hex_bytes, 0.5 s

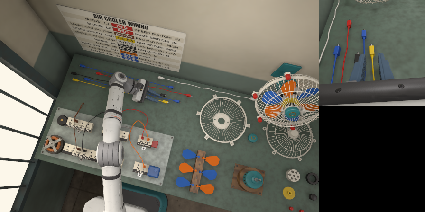R -13 1213 381, 82 54 -21, -25 1 -97, 22. Base. Camera 1255, 0 96 27, 100 0 0

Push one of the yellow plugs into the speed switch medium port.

84D8069BC800800800D5B800800800
